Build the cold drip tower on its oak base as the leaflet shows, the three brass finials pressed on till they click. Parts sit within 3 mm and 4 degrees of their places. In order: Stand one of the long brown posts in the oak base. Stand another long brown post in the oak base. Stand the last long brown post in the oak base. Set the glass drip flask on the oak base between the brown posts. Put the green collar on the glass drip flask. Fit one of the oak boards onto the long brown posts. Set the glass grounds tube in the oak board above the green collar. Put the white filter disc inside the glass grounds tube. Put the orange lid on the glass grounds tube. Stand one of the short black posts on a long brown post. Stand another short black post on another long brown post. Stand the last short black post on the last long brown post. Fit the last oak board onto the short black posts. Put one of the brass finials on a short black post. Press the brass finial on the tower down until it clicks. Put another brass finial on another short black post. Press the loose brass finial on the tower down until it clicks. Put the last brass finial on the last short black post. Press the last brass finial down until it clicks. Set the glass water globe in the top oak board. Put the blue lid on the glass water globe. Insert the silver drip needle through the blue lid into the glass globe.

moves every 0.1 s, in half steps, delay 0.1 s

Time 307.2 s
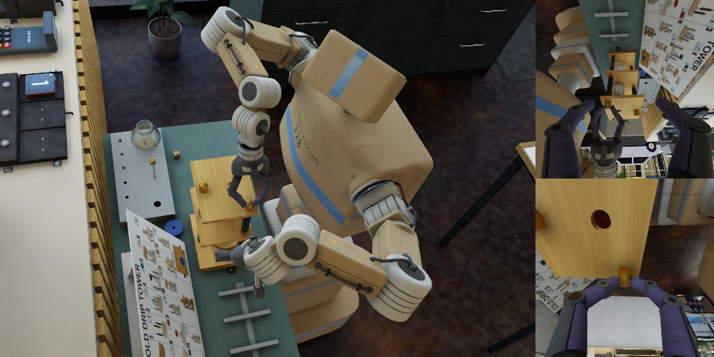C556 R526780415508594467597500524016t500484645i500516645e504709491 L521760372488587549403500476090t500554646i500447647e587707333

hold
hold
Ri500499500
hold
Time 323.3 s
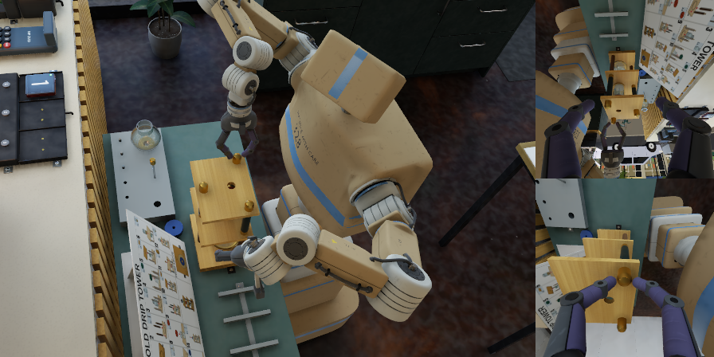C556 R517779451505598481597500524025t500479645i500521646e500704517 L521760372488587549403500476090t500554646i500447647e587707333

hold
Rt500504501i500496501
Rt500504501
Rt500504500
Rt500506500i500494500
Rt500501500i500497500
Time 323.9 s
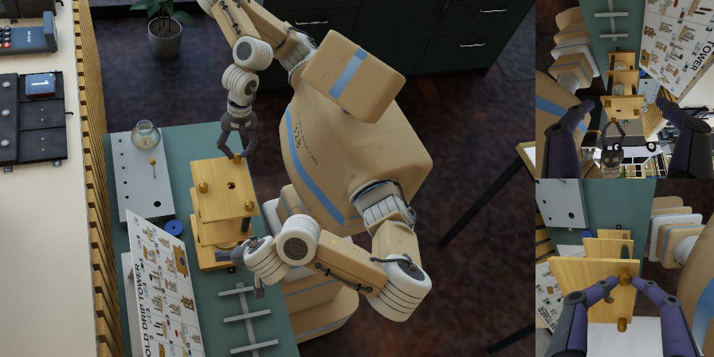C556 R517779451505598481597500524017t500484647i500517648e500704517 L521760372488587549403500476090t500554646i500447647e587707333

Rt500506498i500490496
hold
Rt500508497i500489496
Ri500491497
R502500504
R502502504
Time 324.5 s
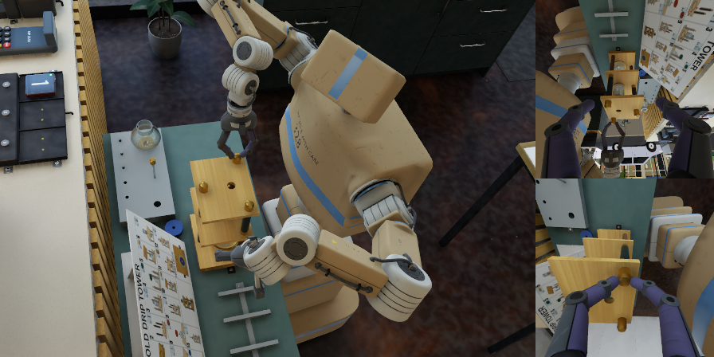C556 R517779451505598481597500524015t500484646i500515647e500704517 L521760372488587549403500476090t500554646i500447647e587707333

R501506502
R502510504
R502514504
R502518504
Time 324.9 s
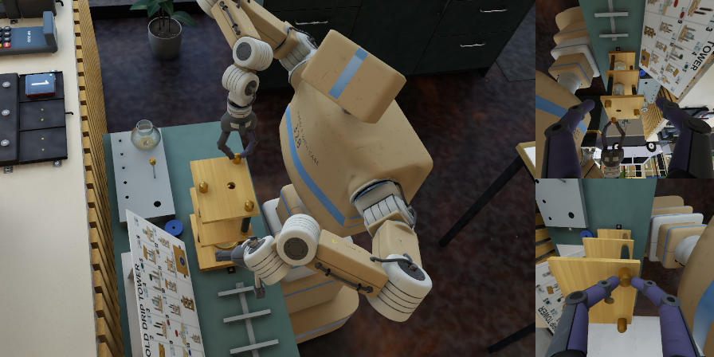C556 R517779451505598481597500524015t500484646i500516646e500705517 L521760372488587549403500476090t500554646i500447647e587707333

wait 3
Rt500503499i500494499
R502512504t500499500i500499500
Rt500498500i500502500
Rt500496500i500504500
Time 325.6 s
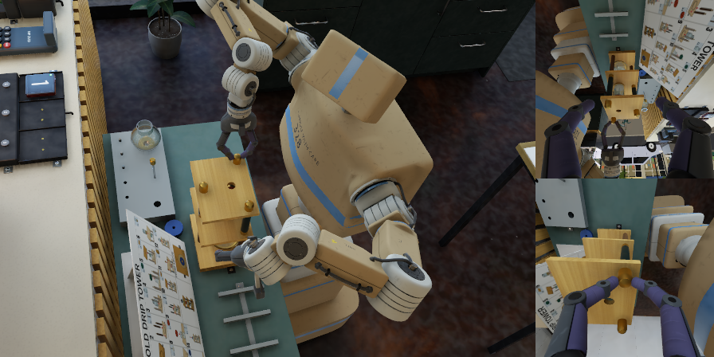C556 R517780451505598481597500524020t500482646i500518646e499705517 L521760372488587549403500476090t500554646i500447647e587707333

Rt500498500
hold
hold
R504498503t500499500
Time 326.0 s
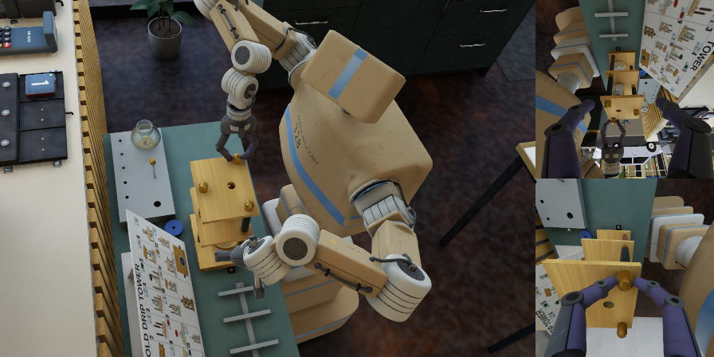C556 R517782451505598482597500524024t500480646i500521646e499706517 L521760372488587549403500476090t500554646i500447647e587707333

hold
R502498504t500504500i500496500
hold
Rt500501500
Rt500503499i500495499
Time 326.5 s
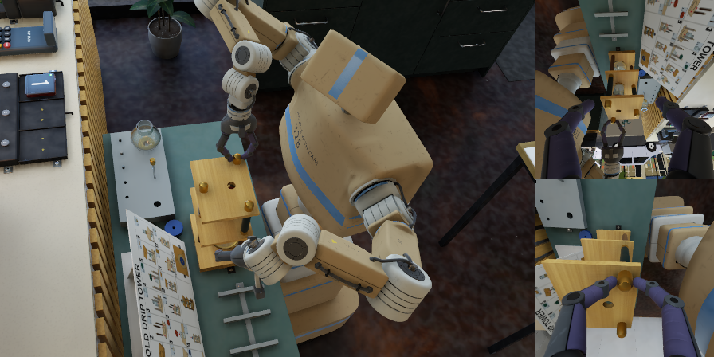C556 R517782451505598481597500524019t500482646i500517646e499706517 L521760372488587549403500476090t500554646i500447647e587707333

Rt500512495i500482493
Rt500521490i500471485
Rt500523489i500469483
Rt500523489i500468483
R502496504i500469484
R502492504
Rt500522490
R501494502
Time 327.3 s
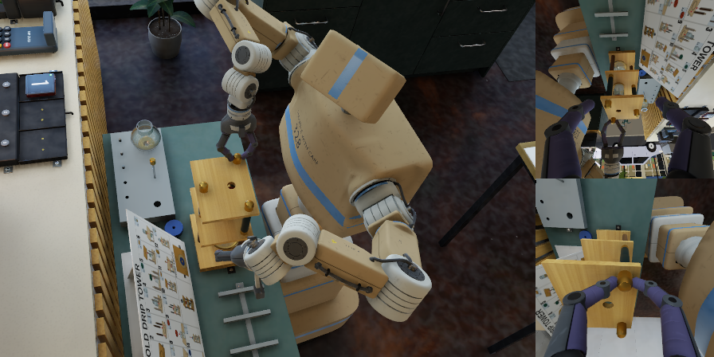C556 R517781451505598482597500524017t500483645i500517646e499705517 L521760372488587549403500476090t500554646i500447647e587707333

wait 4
R502498504t500512496i500483494
R502502504t500500499i500499500
Rt500498500i500502500
R502496504t500496500i500504500
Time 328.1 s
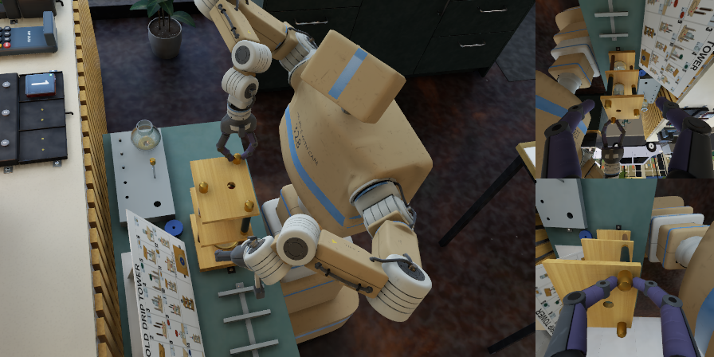C556 R517782451505598481597500524020t500482645i500518646e499706517 L521760372488587549403500476090t500554646i500447647e587707333

R502484504t500490500i500510500
R502472504t500476500i500524500
R497460508t500480500i500521500
R488458517i500514500
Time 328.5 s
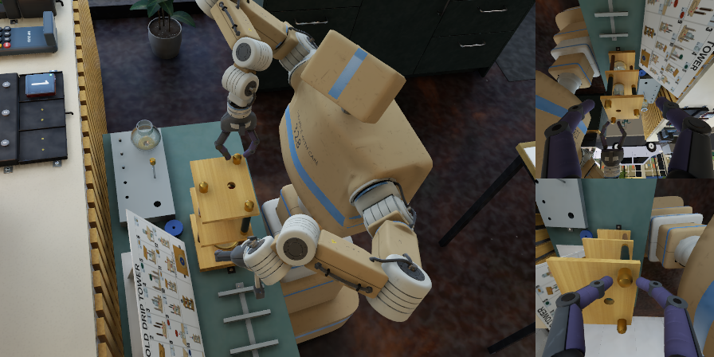C556 R517778451505598481597500524052t500465646i500533647e501703518 L521760372488587549403500476090t500554646i500447647e587707333

R473484536499500498500
R457512553497500499500e487518558
R444530566497500499500e484530571
R439538575497500499500e484540580
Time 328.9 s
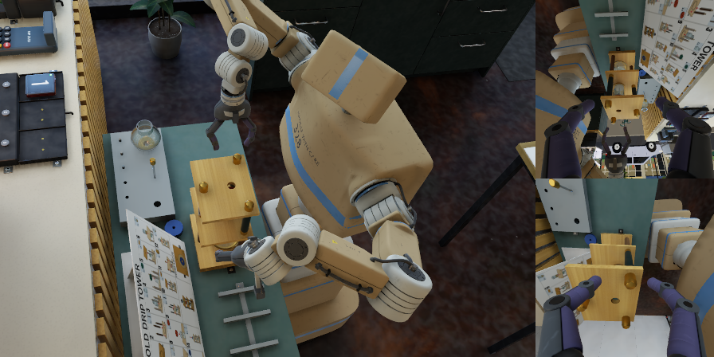C556 R510776460505598480597499524067t500458645i500541647e499706531 L521760372488586549403500476090t500554646i500447647e587707333

R437542574496500500500e488546578
R434542574496500500500e494546572
R432546570496502500500
R430550565
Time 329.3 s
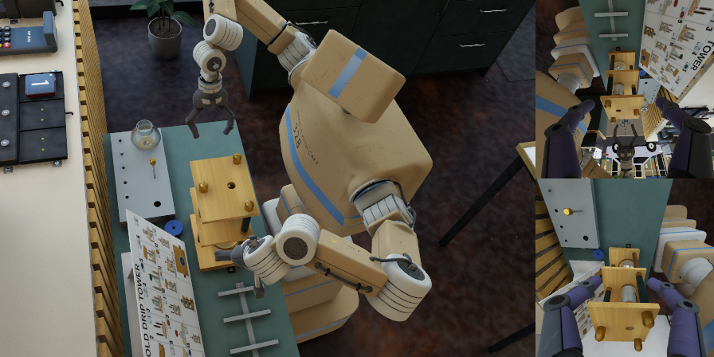C556 R495786476507597476597499524067t500458645i500542647e497717548 L521760372488587549403500476090t500554646i500447647e587707333

R429552560496500502500
R429554558496500502500
R429554558496500502500
R428554557496500502500
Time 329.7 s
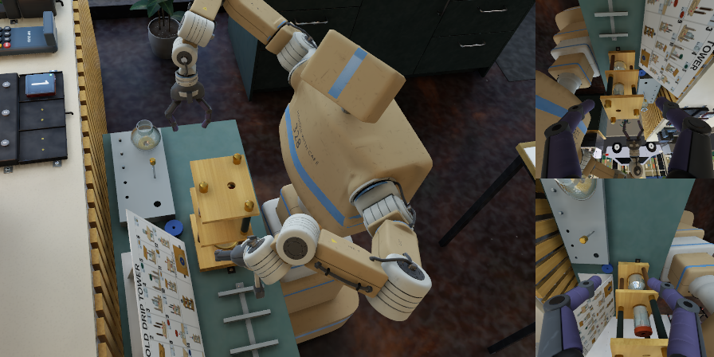C556 R479798489508596473597499524067t500458645i500542647e497727557 L521760372488587549403500476090t500554646i500447647e587707333

R427552555496502502500
R426552553496502502500e494522501
R426552553496500502500
R426550553496500502500
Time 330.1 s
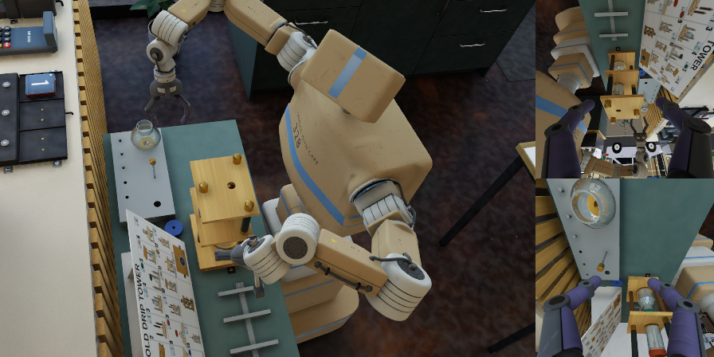C556 R463811501509595470597499524067t500458645i500542647e496733558 L521760372488587548403500476090t500554646i500447647e587708333

R426552553496502502500
R429556549496502502500
R450562534
R469566518
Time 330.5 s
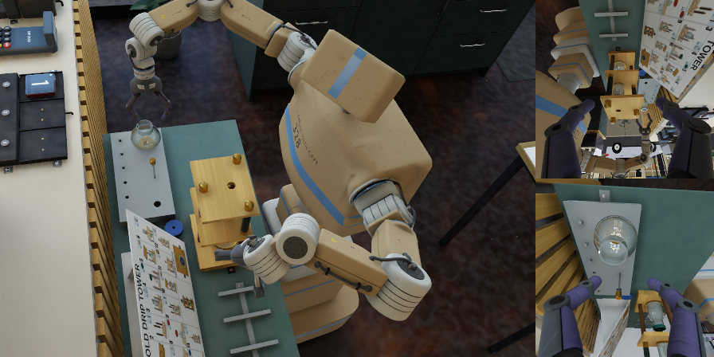C556 R448824513509594467597498523067t500458645i500542647e491740552 L521760372488587548403500476090t500554646i500447647e587707333

R486556507
R497534499499500503500
R502516495
hold
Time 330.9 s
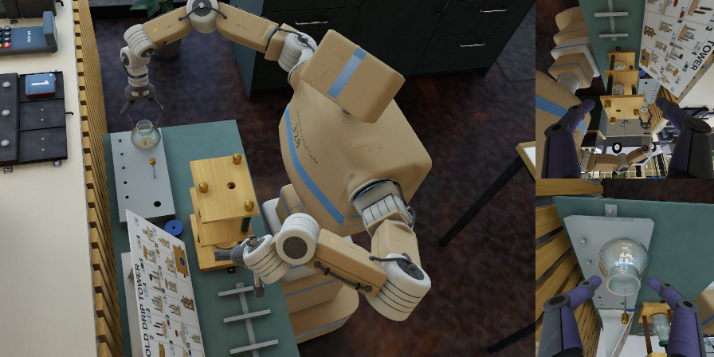C556 R445835514509594467597499524067t500458645i500542647e490746549 L521760372488587548403500476090t500554646i500447647e587707333

hold
R502496499
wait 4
R504496498
R505494497
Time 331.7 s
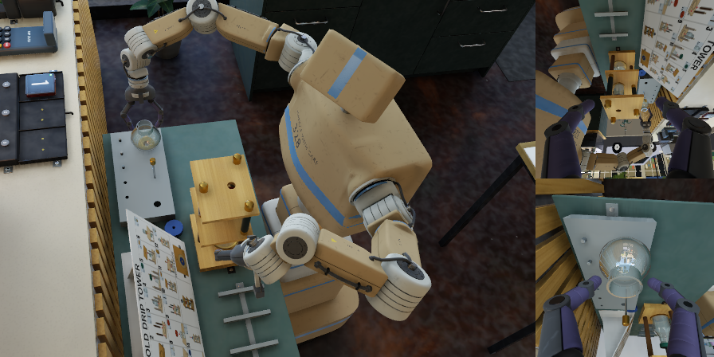C556 R444835514508594467597500524067t500458645i500542647e490746549 L521760372488587548403500476090t500554646i500447647e587707333

hold
R504496498
hold
hold
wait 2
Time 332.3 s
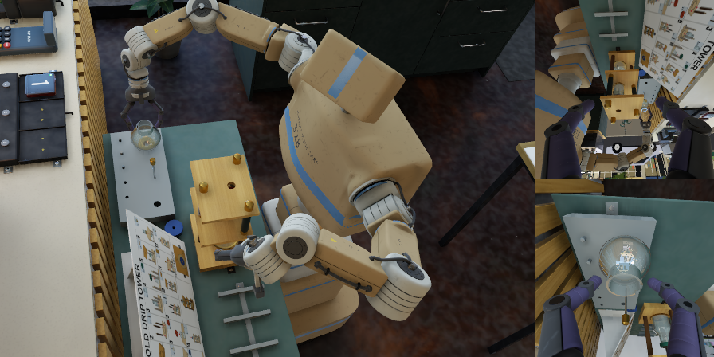C556 R445835514508594467597500524067t500458645i500542647e490746549 L521760372488587548403500476090t500554646i500447647e587707333

hold
R504500498t500505501i500495500
R504502498
Rt500505500i500495500
R502498499t500505500i500495500
Rt500505500i500495500
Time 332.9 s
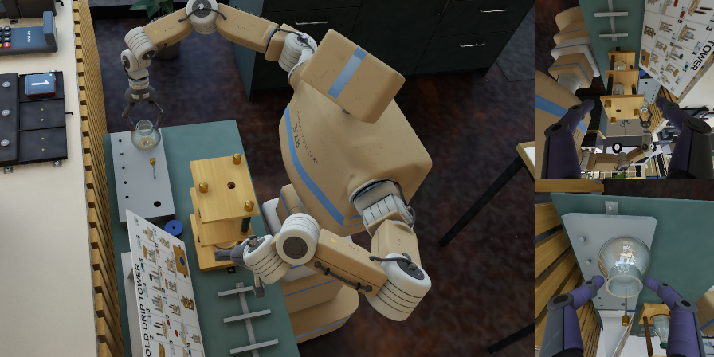C556 R445835513508594467597500524058t500463646i500537647e490746549 L521760372488587548403500476090t500554646i500447647e587707333

Rt500505500i500495500
Rt500505500i500495500
Rt500501500i500499500
Rt500509498i500487497
R504496500t500518495i500474492
R504486500t500525492i500464487
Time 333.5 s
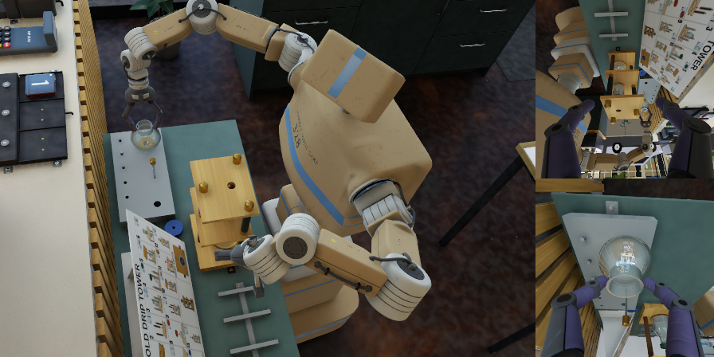C556 R445835513508594467597500524048t500468646i500532646e490746549 L521760372488587548403500476090t500554646i500447647e587707333

R503474501t500525492
R502464499t500526492i500464487
R504456498
R505440497
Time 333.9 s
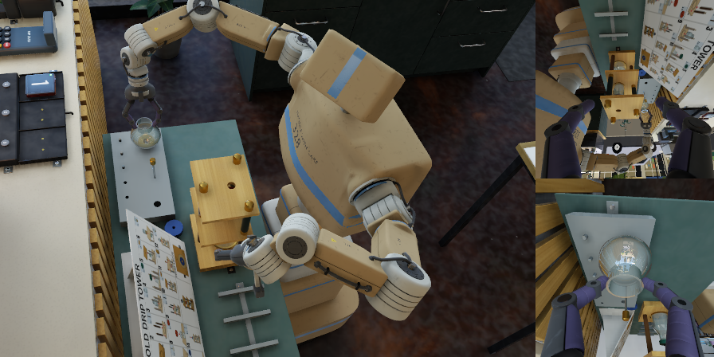C556 R445831513508594467597500524045t500469646i500531646e490743550 L521760372488587548403500476090t500554646i500447647e587707333

R510424493
R523416475
R538412456500500500500
R550418444
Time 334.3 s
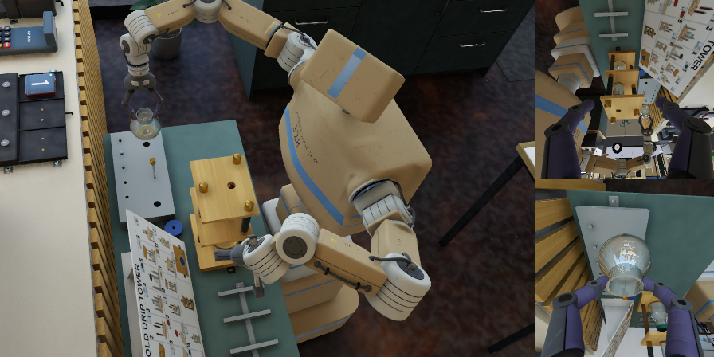C556 R448815509508594467597500523045t500469646i500531646e493734554 L521760372488587548403500476090t500554646i500447647e587707333

R555428436e509466500
R558432433499498498500e507464492
R559432435499496498500
R561430434499494498500e504460478
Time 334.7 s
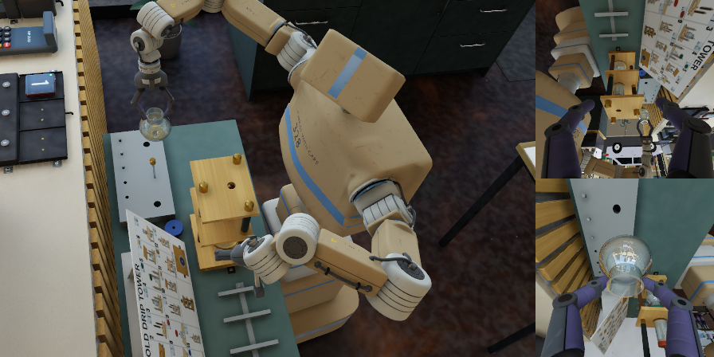C556 R459799496507594467597501524045t500470646i500531646e496727554 L521760372488587549403500476090t500554646i500447647e587707333

R560428436499492498500e506452472
R562426440499490498500e505456470
R562424442499490498500e511450468
R561426447499492498500e514446466
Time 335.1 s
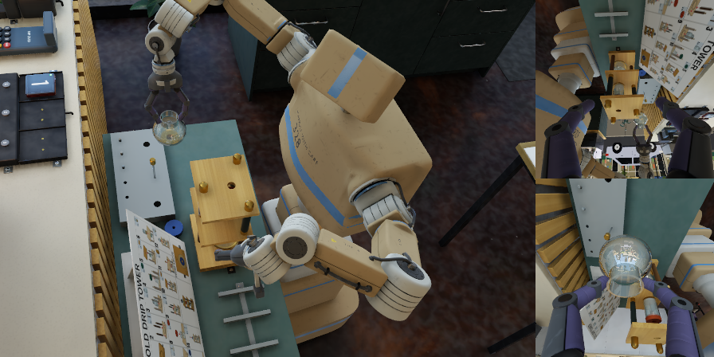C556 R472784482509594468596501529045t500470646i500531646e498716549 L521760372488587549403500476090t500554646i500447647e587707333

R561422447499492498500e516450465
R562422449499490498500e514456462
R562422449499490498500e517456458
R561422447499490498500e520454454
